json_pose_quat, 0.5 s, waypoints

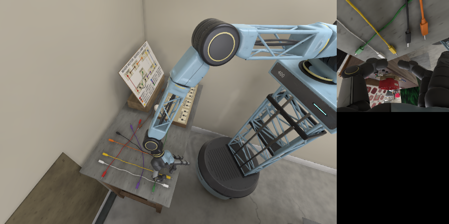R 709 114 852, -22 39 -90, -93 -37 6, 23, tips 0 -24 158, 30 123 159, 0 22 160, -30 125 157. Base. Camera 820 333 1732, -20 -58 -79, -96 26 6
{"arm": {"position": [0.709, 0.114, 0.852], "rotation": [0.100, -0.803, 0.550, 0.204], "gripper": 0.023, "thumb": [0.000, -0.024, 0.158], "index": [0.030, 0.123, 0.159], "middle": [0.000, 0.022, 0.160], "ring": [-0.030, 0.125, 0.157]}, "base": [0.000, 0.000, 0.000]}

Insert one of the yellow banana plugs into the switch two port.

{"arm": {"position": [0.709, 0.114, 0.803], "rotation": [0.105, -0.790, 0.569, 0.202], "index": [0.030, 0.125, 0.157], "ring": [-0.030, 0.124, 0.157]}}
